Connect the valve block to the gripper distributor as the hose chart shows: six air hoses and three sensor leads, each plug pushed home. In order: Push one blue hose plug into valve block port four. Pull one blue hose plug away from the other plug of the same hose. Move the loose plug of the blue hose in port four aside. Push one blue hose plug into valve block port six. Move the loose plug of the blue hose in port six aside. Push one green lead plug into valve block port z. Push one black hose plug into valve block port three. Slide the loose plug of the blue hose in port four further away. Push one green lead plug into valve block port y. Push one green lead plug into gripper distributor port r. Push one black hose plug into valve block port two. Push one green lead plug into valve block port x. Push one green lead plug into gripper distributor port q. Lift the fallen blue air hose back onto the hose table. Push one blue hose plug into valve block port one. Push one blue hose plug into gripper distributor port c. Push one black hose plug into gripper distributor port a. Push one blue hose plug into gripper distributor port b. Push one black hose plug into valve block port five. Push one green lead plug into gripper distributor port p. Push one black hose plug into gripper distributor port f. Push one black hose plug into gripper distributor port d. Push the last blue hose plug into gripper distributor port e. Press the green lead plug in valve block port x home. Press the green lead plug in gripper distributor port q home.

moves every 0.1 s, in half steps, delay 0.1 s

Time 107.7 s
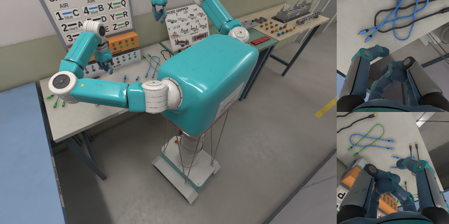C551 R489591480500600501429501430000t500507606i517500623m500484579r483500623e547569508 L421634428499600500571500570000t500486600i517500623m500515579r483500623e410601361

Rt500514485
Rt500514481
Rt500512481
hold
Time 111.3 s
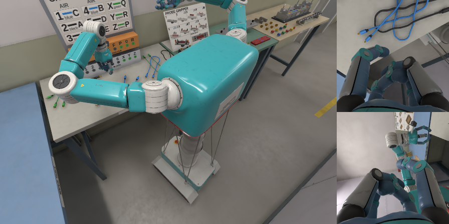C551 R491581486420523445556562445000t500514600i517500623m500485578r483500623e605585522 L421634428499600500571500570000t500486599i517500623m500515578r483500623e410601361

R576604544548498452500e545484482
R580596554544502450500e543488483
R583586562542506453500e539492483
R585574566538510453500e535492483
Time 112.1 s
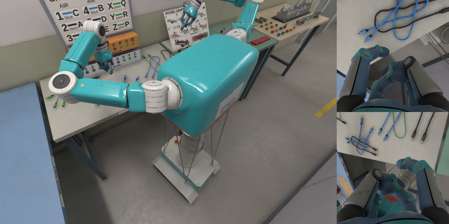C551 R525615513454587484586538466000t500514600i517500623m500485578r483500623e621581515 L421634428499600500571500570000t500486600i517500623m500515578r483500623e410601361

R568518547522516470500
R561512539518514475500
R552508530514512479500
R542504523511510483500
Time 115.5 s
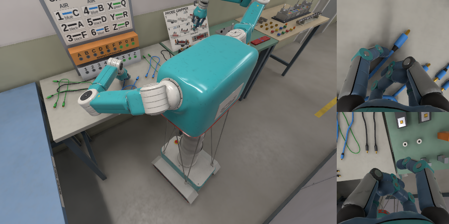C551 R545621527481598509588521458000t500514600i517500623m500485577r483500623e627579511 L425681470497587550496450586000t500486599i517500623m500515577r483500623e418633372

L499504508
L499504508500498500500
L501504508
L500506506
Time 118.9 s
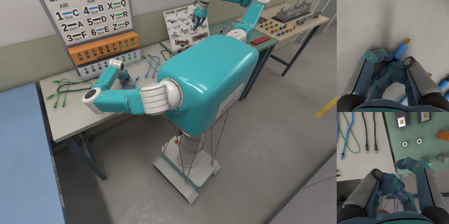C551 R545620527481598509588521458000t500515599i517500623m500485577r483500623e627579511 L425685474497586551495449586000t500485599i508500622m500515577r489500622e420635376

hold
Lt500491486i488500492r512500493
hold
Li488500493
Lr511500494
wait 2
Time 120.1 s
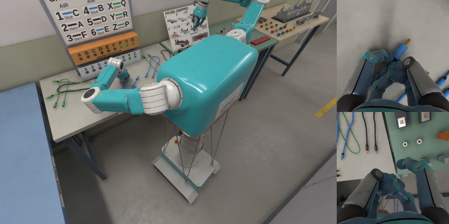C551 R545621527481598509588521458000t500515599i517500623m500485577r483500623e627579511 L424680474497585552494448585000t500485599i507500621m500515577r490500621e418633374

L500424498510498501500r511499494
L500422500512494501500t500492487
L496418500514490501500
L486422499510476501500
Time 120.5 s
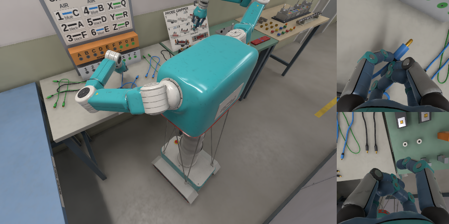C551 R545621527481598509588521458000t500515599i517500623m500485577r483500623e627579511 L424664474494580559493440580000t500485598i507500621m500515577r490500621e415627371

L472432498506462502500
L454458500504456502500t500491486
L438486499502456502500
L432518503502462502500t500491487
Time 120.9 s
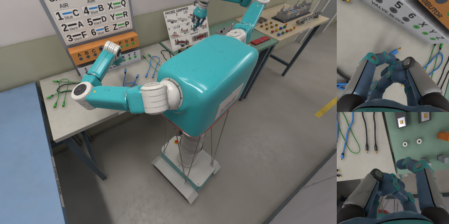C551 R545621527481598509588521458000t500515599i517500623m500485577r483500623e627579511 L417652474479577560475437573000t500485598i503500618m500515577r493500619e415624373

L439544513500468500500
L457566519492482495500
L476576524485494491500
L484568523485498493500t500492487
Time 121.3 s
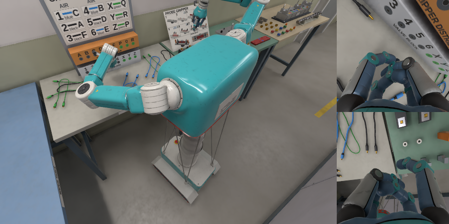C551 R545621527481598509588521458000t500515599i517500623m500485577r483500623e627579511 L404661476467579552458439567000t500485599i503500618m500515577r493500619e417627377

L487552519490500497500
L491532515496500498500
L497518510498500498500t500492487
L498506504
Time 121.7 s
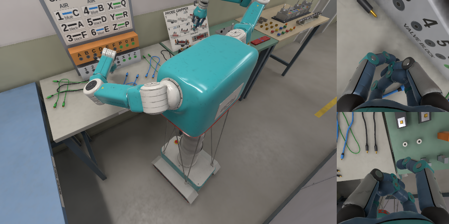C551 R545621527481598509588521458000t500515598i517500623m500485577r483500623e627579511 L401674480470584545455446571000t500485598i503500618m500515577r493500619e421629385

Lt500491486
hold
hold
Li512500505r492500504
hold
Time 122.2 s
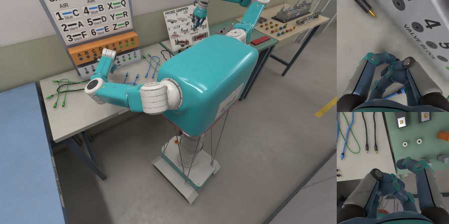C551 R545621527481598509588521458000t500515599i517500623m500485577r483500623e627579511 L401675481471584545455447571000t500485599i503500619m500515577r493500620e422630386

Lt500492487i511500504
Lt500492487r496500501
hold
hold
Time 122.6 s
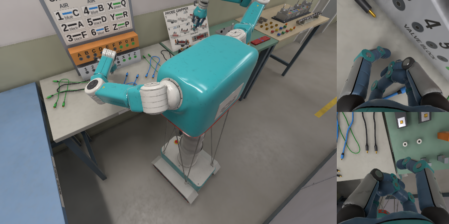C551 R545621527481598509588521458000t500515599i517500623m500485577r483500623e627579511 L401675481471584545455447571000t500485599i515500623m500515577r485500623e422630386

Lt500492486
hold
Lt500491487
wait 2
L504488494
L511476487500502500500
L526466478500510500500
L544462473500520500500
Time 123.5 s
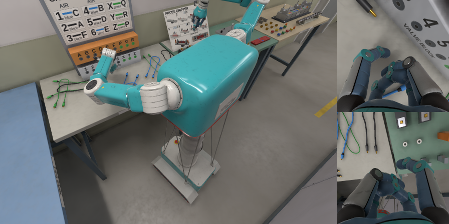C551 R545621527481598509588521458000t500515599i517500623m500485577r483500623e627579511 L402672479471585545456447572000t500485599i515500623m500515577r485500623e420628383

L566472475498536498500
L583488480496548496500
L587504485496554498500
L579516490498552498500
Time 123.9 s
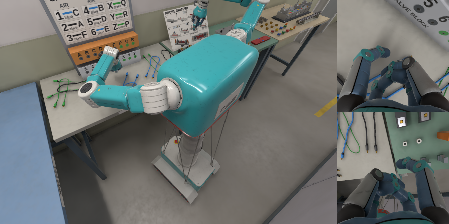C551 R545620527481598509588521458000t500515599i517500623m500485577r483500623e627579511 L415668475484585549474448581000t500485599i515500623m500515577r485500623e418628378

L554534498498534498500
L527548508498516498500
L509542511
L503526508500502500500
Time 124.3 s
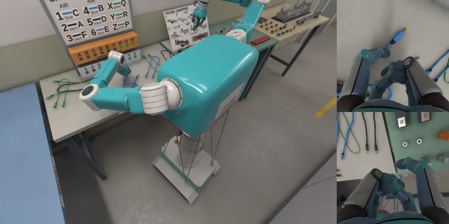C551 R545621527481598509588521458000t500515599i517500623m500485576r483500623e627579511 L428676475498587550497450587000t500485600i515500623m500515577r485500623e420632378

L500512502
hold
hold
L498502504500502500500
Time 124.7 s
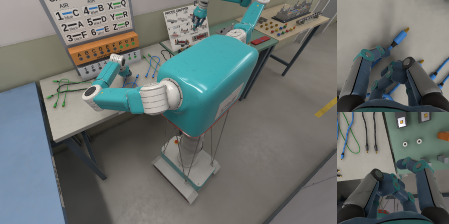C551 R545621527481598509588521458000t500515598i517500623m500485577r483500623e627579511 L428679476498587550497450587000t500485599i515500623m500515577r485500623e420633378

L497508510502504500500
L495510514502506500500
L491512515500506500500
L495516514500506500500
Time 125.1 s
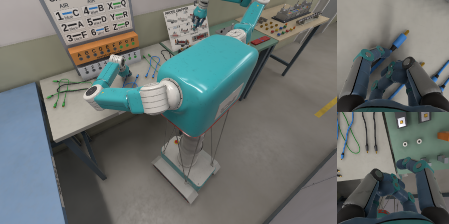C551 R545621527481598509588521458000t500515599i517500623m500485577r483500623e627579511 L427681478500586551499449586000t500485599i515500623m500515577r485500623e421634380

L499518514
L499516510
L500514506
L500510502
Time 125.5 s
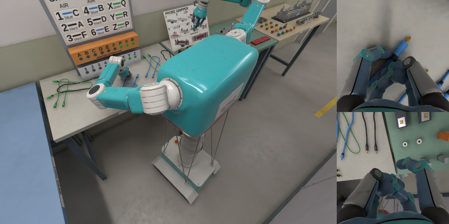C551 R545621527481598509588521458000t500515599i517500623m500485576r483500623e627579511 L426685481501586551502449586000t500485600i514500623m500515577r485500623e423635383

Li503500502r498500501
Li504500502r497500502
Li506500503r496500503
Li493500500r507500500
Li490500498r510500497
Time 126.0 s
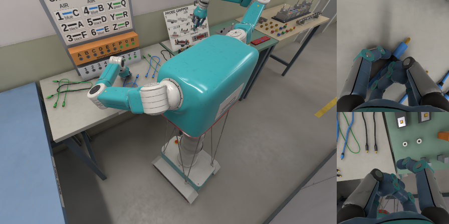C551 R545620527481598509588521458000t500515599i517500623m500485577r483500623e627579511 L426685482501586551502449586000t500485599i514500622m500515577r487500623e423635383

Li491500497r509500497
Li498500499r503500499
Li501499500r501499500
Li501499501r500499500
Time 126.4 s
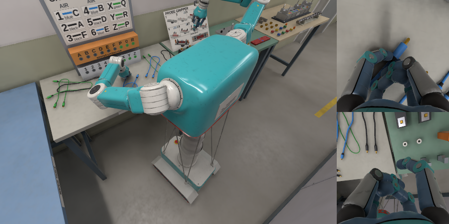C551 R545620527481598509588521458000t500515599i517500623m500485576r483500623e627579511 L426685482501586551502449586000t500485599i509500622m500515577r491500622e423635383

Li502499501r498499501
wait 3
Li486500491r514500491
hold
hold
Li487500493r513500493
hold
hold
Lt500492487
hold
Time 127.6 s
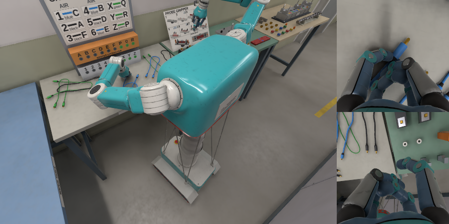C551 R545620527481598509588521458000t500515598i517500623m500485577r483500623e627579511 L426685482501586551502449586000t500485598i509500621m500515577r492500621e423635383

hold
L498502496
L492496497
L482488495498494500500
L471478492500484502500
L463474489502474502500
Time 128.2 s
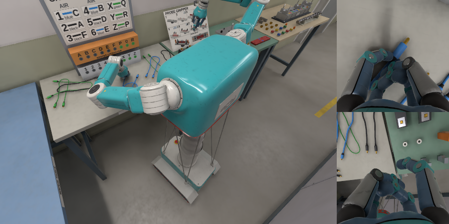C551 R545621527481598509588521458000t500515599i517500623m500485576r483500623e627579511 L422683481498586550497450586000t500485599i509500621m500515577r492500621e422634383

L457474487502464502500
L455476485502458502500t500491486
L453476486504456502500
L453476488504458502500
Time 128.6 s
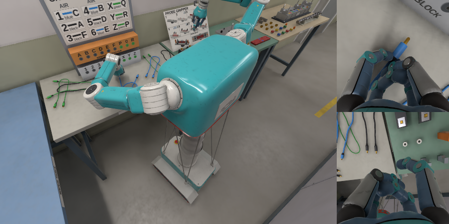C551 R545621527481598509588521458000t500515598i517500623m500485576r483500623e627579511 L413679479484585550476448582000t500485598i509500621m500515577r492500621e421633381

L453478494502460502500
L458480505502470502500
L469486516500484500500
L481490517500494500500
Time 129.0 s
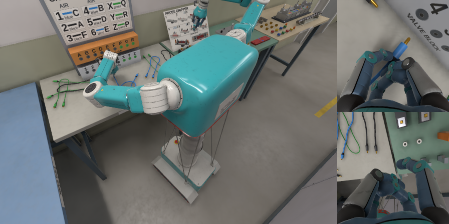C551 R545621527481598509588521458000t500515599i517500623m500485576r483500623e627579511 L403675479471584546456446572000t500485598i509500621m500515577r492500621e421631382

L491492513
L496494506
hold
hold
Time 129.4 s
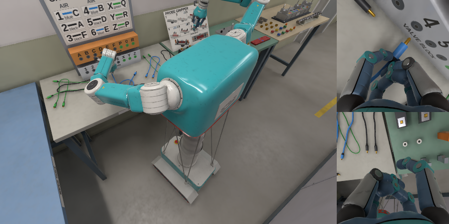C551 R545621527481598509588521458000t500515599i517500623m500485576r483500623e627579511 L401674481471584545455446571000t500485599i509500621m500515577r492500621e422630385

hold
L500498500
L496498502498500500500
L494496506498500498500
L494496506498500498500
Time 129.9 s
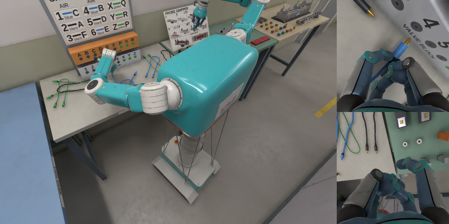C551 R545620527481598509588521458000t500515598i517500623m500485576r483500623e627579511 L401674481471584545455446572000t500485598i509500621m500515577r492500621e422629386

L494496506498500498500
L494496506498502498500
L492496507498502498500
L492496507498500498500
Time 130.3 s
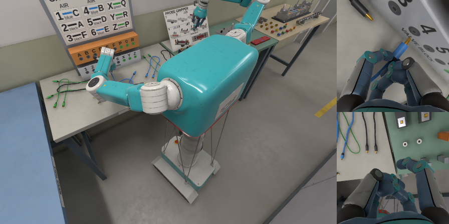C551 R545621527481598509588521458000t500515599i517500623m500485576r483500623e627579511 L399674483473586543455449573000t500485598i509500621m500515577r492500621e423628389

L494496506
L497496508
L497494508
L496492506
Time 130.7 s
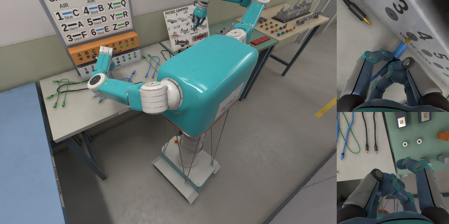C551 R545621527481598509588521458000t500515598i517500623m500485576r483500623e627579511 L398674485474586543454450573000t500485599i509500621m500515577r492500621e425627392

L496492504
L496494506
hold
L500494504
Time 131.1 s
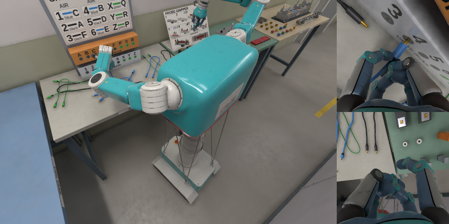C551 R545620527481598509588521458000t500515599i517500623m500485576r483500623e627579511 L397674486473587543454450573000t500485598i509500621m500515577r492500621e425626393

hold
L500496502
hold
hold
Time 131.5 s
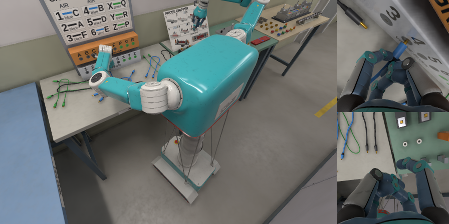C551 R545620527481598509588521458000t500515599i517500623m500485576r483500623e627579511 L397673487473586543454450573000t500485598i509500621m500515577r492500621e425626394

L498498506
L495498512
L493496515
L491494517
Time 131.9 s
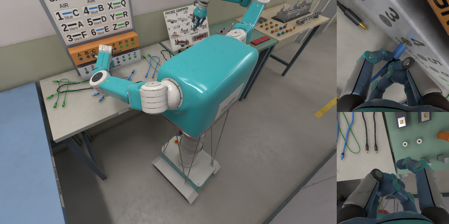C551 R545620527481598509588521458000t500515598i517500623m500485576r483500623e627579511 L396674487474587542454450574000t500485599i509500621m500515577r492500621e427626395

L489496519
L489496519
hold
L495496512t500492487
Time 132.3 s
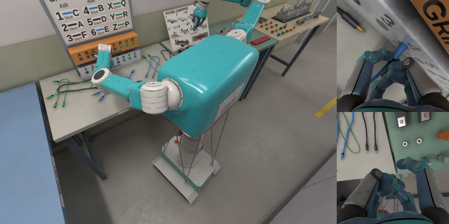C551 R546620526481598509588521458000t500515599i517500623m500485576r483500623e627579511 L395673489474587542454451574000t500485598i509500621m500515577r492500621e428625398

L498498506
L502498500
L504498496
L506498494
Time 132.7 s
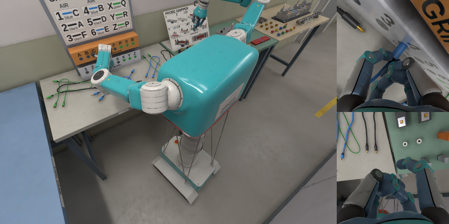C551 R545621527481598509588521458000t500515598i517500623m500485576r483500623e627579511 L395673488473586543454450573000t500485598i509500621m500515577r492500621e427625396

hold
hold
Li502500499r498500499
Li507500500r493500500
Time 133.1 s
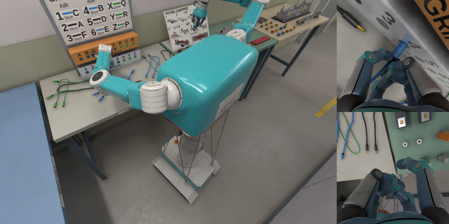C551 R545621527481598509588521458000t500515599i517500623m500485576r483500623e627579511 L396673488473586543454449573000t500485598i509500622m500515576r492500621e426625395

Li507500500r493500500
Li507500499r493500499
Li504500501r495500501
Lt500492487i500500502r498500502
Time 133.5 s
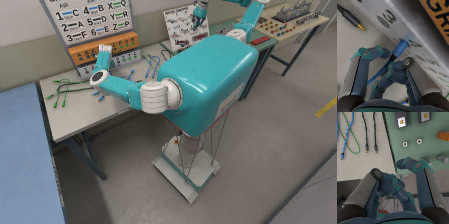C551 R545621527481598509588521458000t500515598i517500623m500485576r483500623e627579511 L396673488474586543454450573000t500485597i517500621m500515577r485500620e426626395

Lt500492486r500500502
hold
hold
L504486494i499500500r501500501
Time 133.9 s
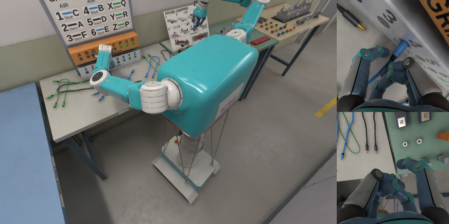C551 R545621527481598509588521458000t500515598i517500623m500485576r483500623e627579511 L396673488473586543454450573000t500485598i516500623m500515576r484500622e426626395

L507476485500498500500t500492487
L512466473498488500500
L515462461496474498500
L512470453496460496500
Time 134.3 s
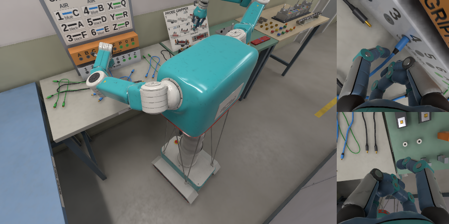C551 R545621527481598509588521458000t500515599i517500623m500485576r483500623e627579511 L398668484471587540450450571000t500485598i515500623m500515576r485500623e424625392

L508484449494450494500t500491487
L506494449493446492500
L506496451496444494500
L506496451496444494500
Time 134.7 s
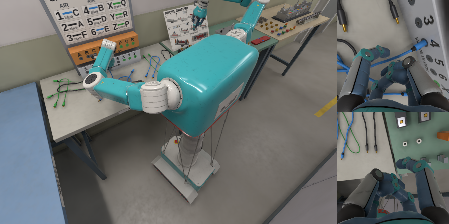C551 R545621527481598509588521458000t500515598i517500623m500485576r483500623e627579511 L399666471462590522422456544000t500485599i515500623m500516576r485500623e421624388

L504496452495446492500
L504498452497446492500
L504498452497444492500
L502496452499444492500
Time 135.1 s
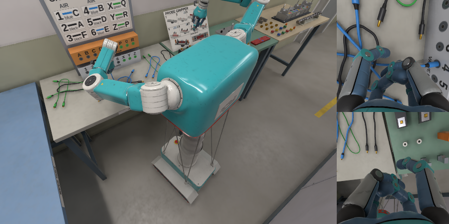C551 R545621527481598509588521458000t500515599i517500623m500485576r483500623e627579511 L400666461461592506409460514000t500485599i515500623m500515576r485500623e421625387

L502496452499444492500e491490489
L502498450499444492500e485476483
L502496450501444492500e480468479
L502496450503446492500e478462476
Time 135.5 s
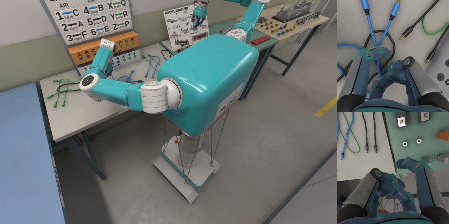C551 R545621527481598509588521458000t500515599i517500623m500485576r483500623e627579511 L401666451467594491409466475000t500485599i515500623m500515576r485500623e419623385

L500498450503446492500e480466471
L500506450504444494500e484476469
L500518450504446494500e485488467
L497534462504462496500e492510473
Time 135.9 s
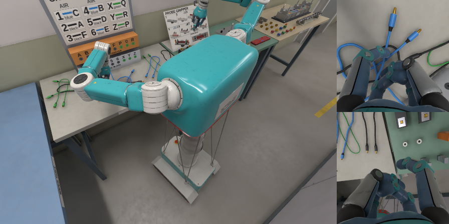C551 R545620527481598509588521458000t500515598i517500623m500485576r483500623e627579511 L401667439478596482426472439000t500485598i515500623m500515576r485500623e415616378

L496550476502482498500
L499546488500494498500
L500530496
L500512498
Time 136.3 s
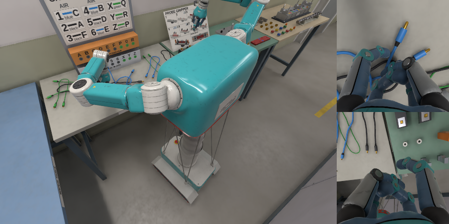C551 R545621527481598509588521458000t500515599i517500623m500484576r483500623e627579511 L401677435483597481434474429000t500485599i515500623m500515576r485500623e414620374

L500502498t500492486
hold
hold
L496502494500496500500
L491508491500492500500
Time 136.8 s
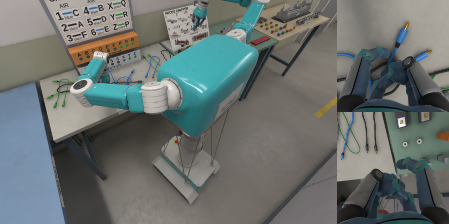C551 R545621527481598509588521458000t500515598i517500623m500485576r483500623e627579511 L400678434483597480435474429000t500485598i515500623m500515576r485500623e414621374

L489512487502490500500
L489516485502490502500
L491518487500492502500
L493520490
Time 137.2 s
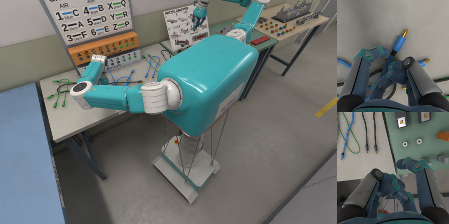C551 R545620527481598509588521458000t500515599i517500623m500485576r483500623e627579511 L398682432484597480440474424000t500485598i515500623m500515576r485500623e414623372

L496520494
L498516496
L502508496
hold
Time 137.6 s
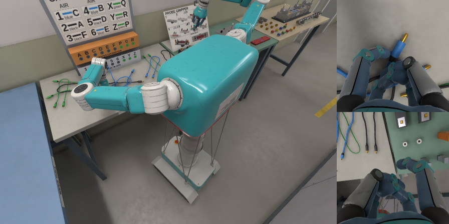C551 R546620527481598509588521458000t500515598i517500623m500485576r483500623e627579511 L397685431483597480441474424000t500485599i515500623m500516575r485500623e414624371

Li500500501r499500501
Li501500502r498500501
Li493500500r507500500
Li489500496r512500496
